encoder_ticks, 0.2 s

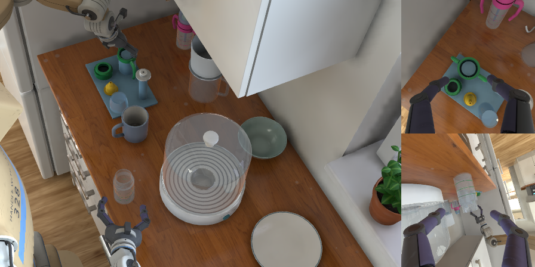R joints 36 48 -69 117 -19 -4 -24, 371 -41 112, 28 89 -36, -88 39 28, 88, tips 0 -53 146, 0 51 147. L joints 101 49 -109 86 -74 -18 -102, 524 460 134, 33 28 -90, 66 -75 1, 74, tips 0 45 146, 0 -45 146. Torso joints 618. Base. Camera 181 -718 1537, 27 48 -83, 93 -37 9
2461,2598,1267,3375,1836,2000,1769,88,0,-53,146,0,51,147,3200,2601,810,3028,1210,1844,892,74,0,45,146,0,-45,146,618,0,0,2048

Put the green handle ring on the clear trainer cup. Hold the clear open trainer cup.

2463,2578,1217,3370,1892,1957,1608,88,0,-52,146,0,52,147,3190,2575,792,2988,1222,1828,923,74,0,45,146,0,-44,147,619,0,0,2048
